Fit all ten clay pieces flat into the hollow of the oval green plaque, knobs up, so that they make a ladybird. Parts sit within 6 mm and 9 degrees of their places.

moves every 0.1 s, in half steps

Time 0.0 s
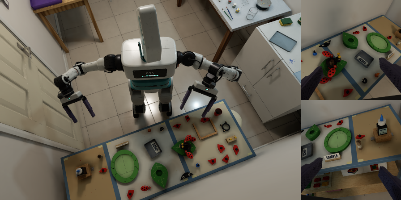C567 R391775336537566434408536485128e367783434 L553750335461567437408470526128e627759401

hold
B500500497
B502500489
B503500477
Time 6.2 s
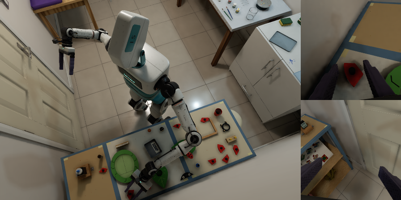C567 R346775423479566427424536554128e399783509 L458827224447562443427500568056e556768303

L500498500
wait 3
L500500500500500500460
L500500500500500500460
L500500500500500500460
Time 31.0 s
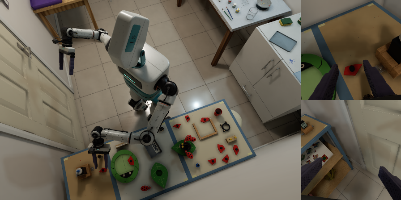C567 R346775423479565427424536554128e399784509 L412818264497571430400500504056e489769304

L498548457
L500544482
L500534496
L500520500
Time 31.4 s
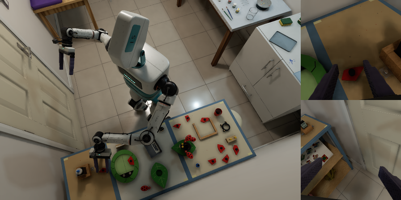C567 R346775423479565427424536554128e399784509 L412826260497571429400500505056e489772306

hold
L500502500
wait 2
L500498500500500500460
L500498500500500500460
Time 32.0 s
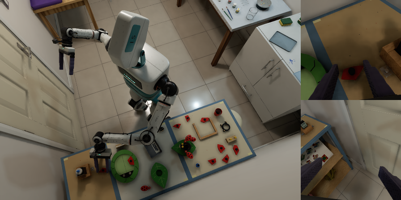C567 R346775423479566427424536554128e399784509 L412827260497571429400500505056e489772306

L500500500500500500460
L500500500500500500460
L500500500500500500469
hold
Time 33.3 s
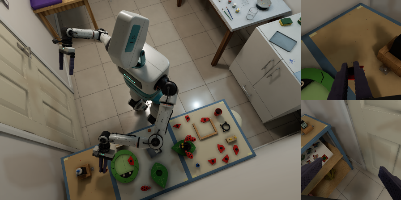C567 R346775423479565427424536554128e399784509 L415816259480570432404500528013e501768299

L535478497500534500500
L539486496500532500500
L543494498500532500500
L543498498500534500500
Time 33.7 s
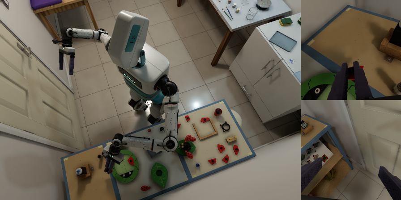C567 R346775423479565427424536554128e399784509 L424813259463570439414500552013e522765295

L544500496501534498500
L543504498503534499500
L543508498502532501500
L538510498500530500500
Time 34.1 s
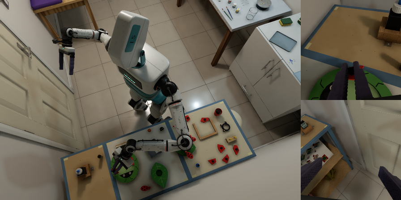C567 R346775423479565427424536554128e399784509 L434814258449571451430500572013e541761296

L531512499500528500500
L521518499500520500500
L512522499500512500500
L504518500500506500500
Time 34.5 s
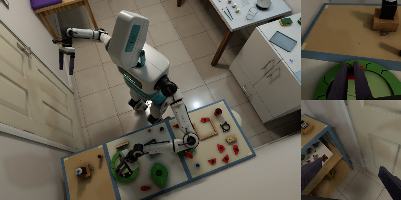C567 R346775423479565427424536554128e399784509 L438818258443571458441500581013e550760298

L500508500
L500502500
hold
hold
L500510500500502500500
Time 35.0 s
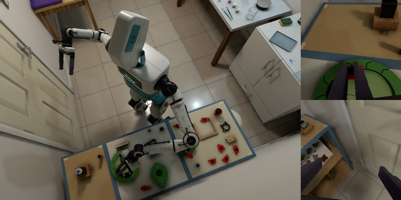C567 R346775423479566427424536554128e399784509 L438819258443571458441500581013e550760298

L500522500
L499524502
L500518500
L499510497
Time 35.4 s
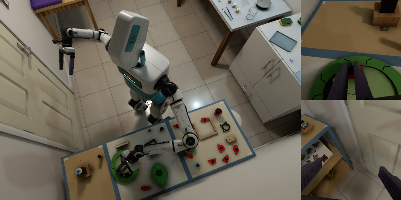C567 R346775423479566427424536554128e399784509 L438824258442571459442500581013e550761299

L497504496
L496502498
L498502499
hold
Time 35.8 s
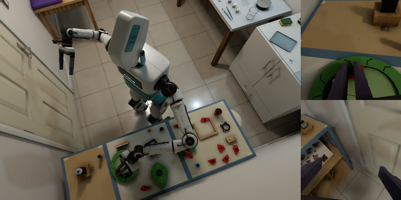C567 R346775423479566427424536554128e399784509 L437824258442571459442500581013e549762298

L502502501
hold
L500500500
L500500500500500500510
L500500500500500500508
hold
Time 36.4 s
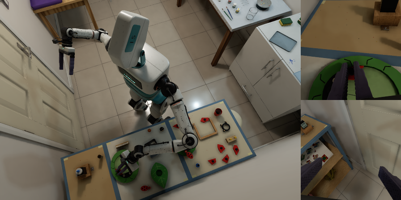C567 R346775423479566427424536554128e399784509 L437824258442571459442500581013e549762298

hold
hold
hold
L500496500
L500482500
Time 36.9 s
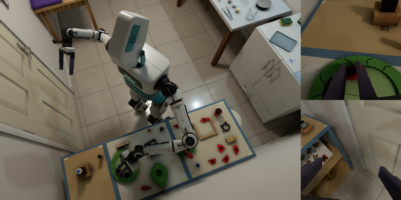C567 R346775423479566427424536554128e399784509 L437824258442571459442500581021e549762298

L504466497500498500500
L523452489500488500500e517474501
L549446481500476500500
L573450472499468502500
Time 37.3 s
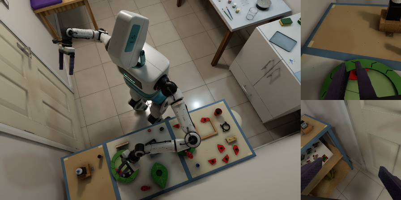C567 R346775423479565427424536554128e400783509 L443814256447571453434500575021e553757299

L590456465499464502500
L598460462500464500500
L598462460498464499500
L600466461498462499500
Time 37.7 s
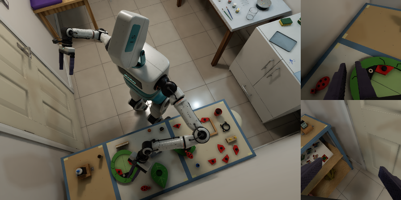C567 R346775423479565427424536554128e400783509 L464805248461570440416500554021e564752304

L601466464500462500500
L605470470500464500500
L606474477498464499500
L609478485498462499500
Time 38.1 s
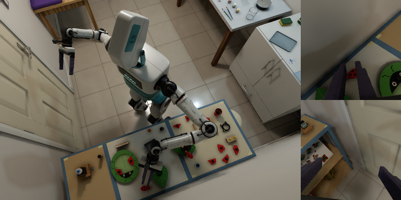C567 R346775423479565427424536554128e400783509 L488798241479569431404500529021e573747310

L612480493498462499500
L612486502498462499500
L611490508498462499500
L611494517498464499500e536484541
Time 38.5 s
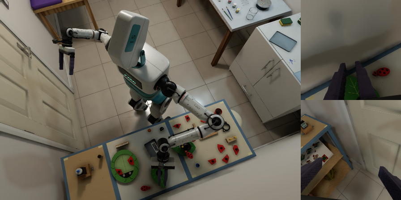C567 R346775423479565427424536554128e400783509 L513795241500568427400500500021e582742319

L611498523498464499500
L609500527500462500500
L609502532501462498500
L607504535499462497500
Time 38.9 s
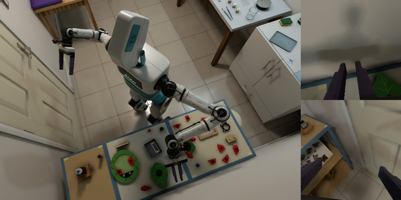C567 R346775423479565427424536554128e400783509 L537795247521567429404500471021e590738329

L605506541498462499500e523486544
L600512550500462500500e523488546
L597514557500462500500e517484543
L589518564499464497500e514484540
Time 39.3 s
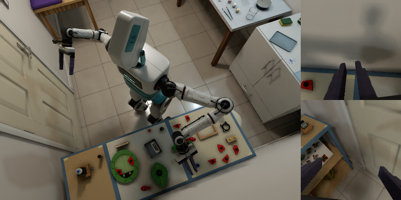C567 R346775423479566427424536554128e399783509 L560797258540567437416499445021e595734340

L587522570499464497500e513486539
L580526575501462498500e511488534
L575528580501462498500e506488529
L572530582501462498500e509488533
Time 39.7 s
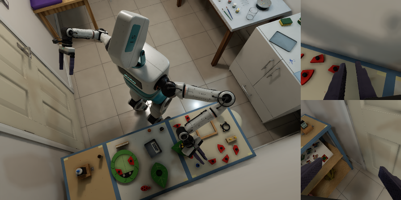C567 R346775423479566427424536554128e399784509 L578802275557566451435500424021e597731348

L569530583500462500500e504490529
L569532583500462500500e507490532
L567532583501464498500e503492526
L554526568501470498500e503494521
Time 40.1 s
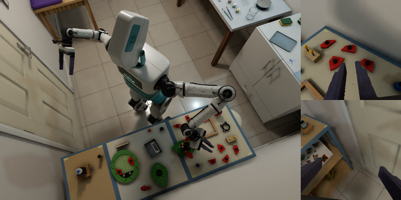C567 R346775423479565427424536554128e399783509 L594809294569565469459500409021e598729356

L540516550501478498500e501496516
L520508527500488500500e501500512
L507502508
hold
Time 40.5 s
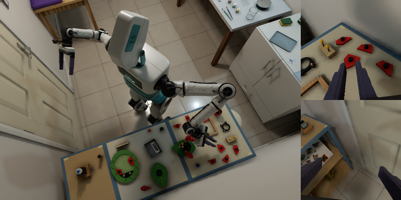C567 R346775423479565427424536554128e399783509 L599812301572565476469499405021e599728359

hold
L527506490502500501535
L554514484
L569528480
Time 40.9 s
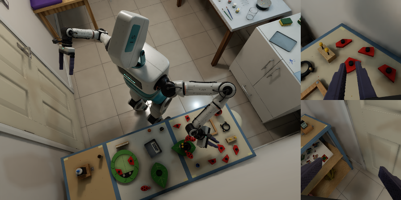C567 R346775423479565427424536554128e399783509 L605813299572565477469500405021e599727360

L570540478e499506497
L550546484500500500500e502516487
L524546491e499520478
L508538497e500516480
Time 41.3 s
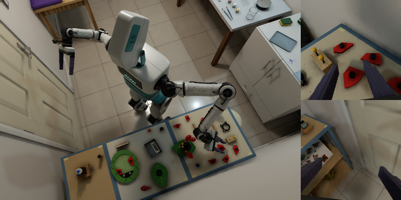C567 R346775423479565427424536554128e399783509 L616823295573565477470500405056e599729358

L500526500
L498512499
hold
hold
L499500502500500500460
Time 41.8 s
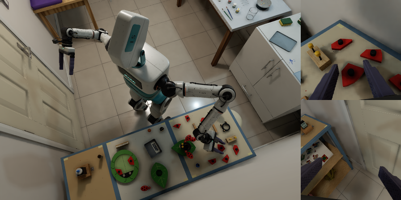C567 R346775423479565427424536554128e400783509 L616826295572565477469500405056e599731356

L499500502500500500460
L502500501500500500460
hold
L500500500500500500460
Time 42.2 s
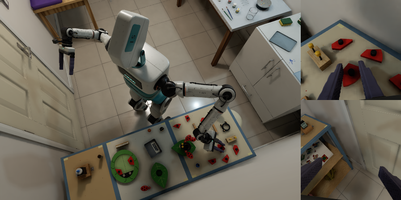C567 R346775423479566427424536554128e400783509 L617827295572565477469500405024e599731356

L500500500500500500476
hold
hold
L500498500
L498482499500502500500
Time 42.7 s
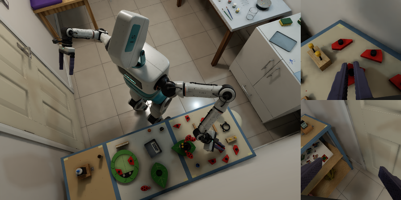C567 R346775423479566427424536554128e400783509 L617826295572565476469500405013e599731356

L495464496500504500500
L479450483500512500500
L463442467501522498500e498482523
L442450450501528498500e500492509
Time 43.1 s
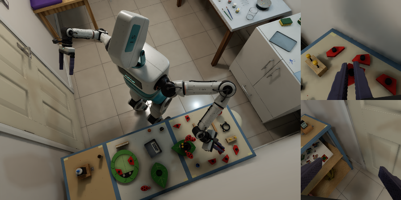C567 R346775423479566427424536554128e399783509 L610815290569565468458501409013e599726361

L428462437498532499500e496498485
L418472430498532499500e498502471
L414480429500532500500e496510461
L414484429500532500500e495512458
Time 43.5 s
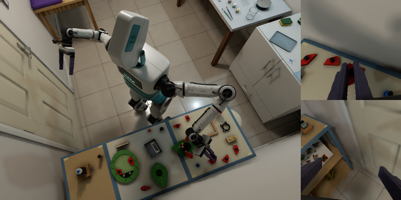C567 R346775423479566427424536554128e399783509 L592809275559565452437501422013e598727355

L414486433500532500500e495514460
L410486438499532502500e491516458
L406488442499534502500e492516461
L402492449500534500500e489518457
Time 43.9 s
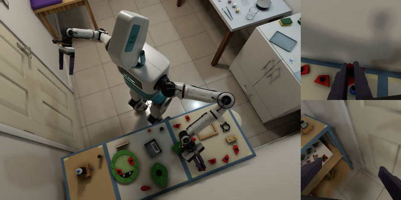C567 R346775423479565427424536554128e399783509 L572806261545565439420500441013e596731345

L399492457500532500500
L395494464499532502500
L392496471499532502500
L390498479498532499500
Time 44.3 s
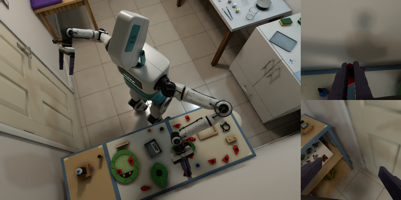C567 R346775423479566427424536554128e399783509 L548805254529565430408500462013e592735335

L391500486500532500500
L391500488499532502500
L389500492499534502500
L388502498500534500500
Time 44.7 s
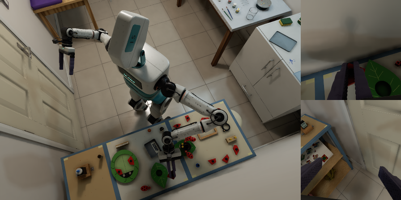C567 R346775423479566427424536554128e399783509 L526805251513565425401500483013e586740324

L390502503500532500500
L391504511500532500500
L392506518499532502500
L393508525499532502500
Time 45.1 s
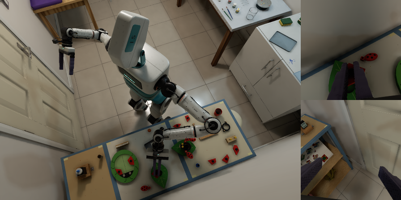C567 R346775423479566427424536554128e399783509 L499806254492565424401500511013e578746315

L394510532502532501500
L397512540502532501500
L400514548500532500500e460520468
L405514552499534502500
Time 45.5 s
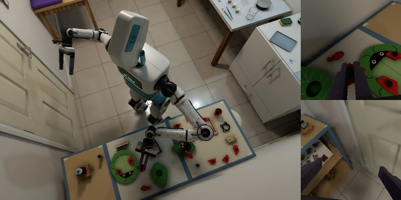C567 R346775423479566427424536554128e399783509 L475809264473565429406500535013e569752307

L406516555499532502500
L406520555502532501500
L408520554500532500500
L421522547500528500500
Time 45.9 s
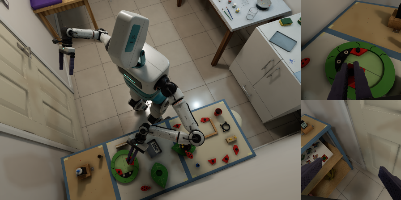C567 R346775423479566427424536554128e399783509 L455813276457565437418500557013e558758301

L436526538502524501500
L459528525502516501500
L481528513500510500500
L493516506
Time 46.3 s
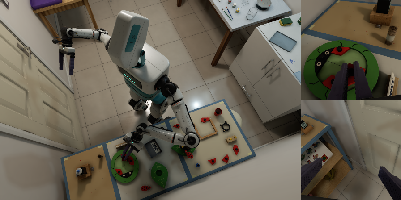C567 R346775423479566427424536554128e399783509 L447819280450565442424500565013e552762300

L499506502
hold
hold
L501508498
L499518497
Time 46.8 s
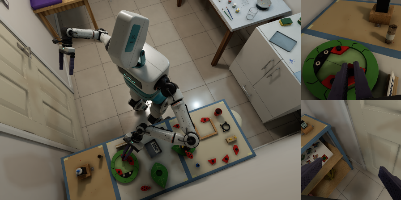C567 R346775423479565427424536554128e399783509 L447820280450565442424500565013e552763300

L498520499
L499518502
L505512504
L508504506
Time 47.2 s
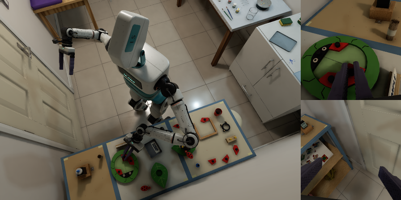C567 R346775423479566427424536554128e399783509 L447824280450565442424500565013e552764300

L507502503
L502504501
L500504500
hold
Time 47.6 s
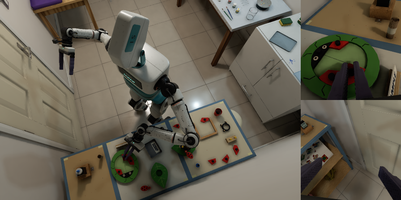C567 R346775423479565427424536554128e399783509 L448824281450565442424500565013e552764300

hold
L500500500500500500510
L500500500500498500508
hold
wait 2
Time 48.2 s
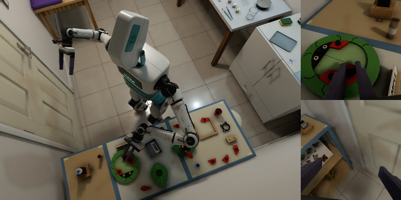C567 R346775423479566427424536554128e399783509 L448824281451565442424500565021e552765300

hold
L500492500
L500474500
L508458493500494500500
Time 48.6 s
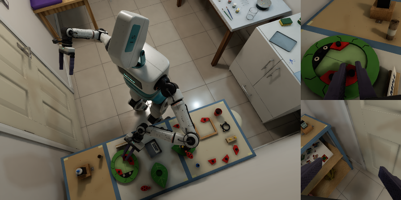C567 R346775423479566427424536554128e399783509 L448822281451565442424500565021e552764300

L521448479500484500500
L538448462500474500500e504476497
L551450449500466500500e511470496
L566458445500464500500e518478504
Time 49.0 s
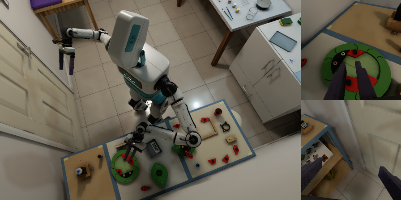C567 R346775423479565427424536554128e399783509 L456810273462565434413500550021e554758300

L579468449498464499500e529480509
L588478460498464499500e532482513
L591482470500464500500
L595488481500464500500
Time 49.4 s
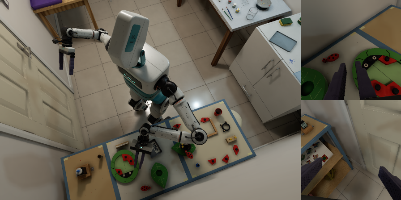C567 R346775423479565427424536554128e399783509 L475804264481565426403500524021e561754303

L599494487498462499500
L599496491498462499500
L599498496501464498500
L598500498501464498500
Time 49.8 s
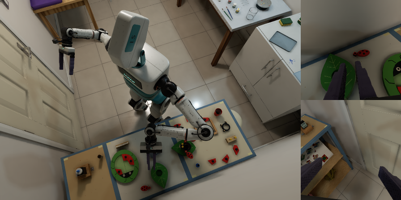C567 R346775423479565427424536554128e400783509 L497803262503564424400500496021e570751308

L600500499500464500500
L600500499498464499500
L600500499499464497500
L598500500501464498500
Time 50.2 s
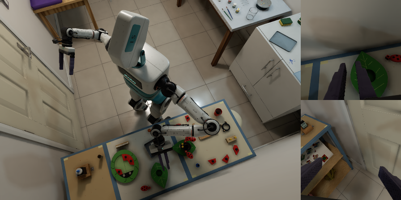C567 R346775423479565427424536554128e400783509 L519803262524564427405500469021e577746314

L600500499500462500500
L600500499500462500500
L599500500501464498500
L599500500501464498500
